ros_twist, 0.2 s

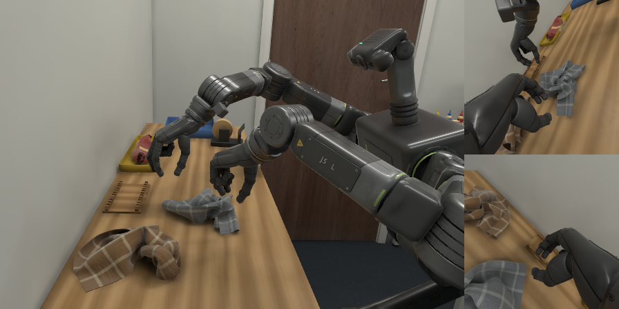R 689 14 897, 7 7 -99, 96 25 9, 26, tips 15 26 125, 23 67 125, 6 68 125, -10 40 66, -22 39 60. L 546 160 907, 5 -15 -99, -71 69 -14, 26, tips 15 -26 124, 23 -67 125, 6 -67 125, -10 -40 66, -21 -39 60. Base. Camera 625 873 1231, -10 -94 -32, -99 8 6

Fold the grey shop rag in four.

right_twist: {linear: {x: 0.002, y: -0.002, z: -0.001}, angular: {x: 0.00, y: 0.01, z: -0.04}}
right_gripper: {position: 0.025}
right_thumb: {thumb_x: -0.002, thumb_y: 0.013, thumb_z: -0.003}
right_index: {index_x: 0.000, index_y: 0.000, index_z: 0.000}
right_middle: {middle_x: 0.000, middle_y: 0.000, middle_z: 0.000}
right_ring: {ring_x: 0.000, ring_y: 0.000, ring_z: 0.000}
right_little: {little_x: 0.000, little_y: 0.000, little_z: 0.000}
left_twist: {linear: {x: 0.002, y: -0.002, z: -0.001}, angular: {x: -0.09, y: -0.05, z: -0.04}}
left_gripper: {position: 0.024}
left_thumb: {thumb_x: 0.000, thumb_y: -0.005, thumb_z: 0.000}
left_index: {index_x: 0.001, index_y: 0.013, index_z: 0.000}
left_middle: {middle_x: 0.000, middle_y: 0.009, middle_z: 0.000}
left_ring: {ring_x: 0.000, ring_y: 0.000, ring_z: 0.000}
left_little: {little_x: 0.000, little_y: 0.000, little_z: 0.000}
cmd_vel: {linear: {x: 0.000, y: 0.000}, angular: {z: 0.00}}
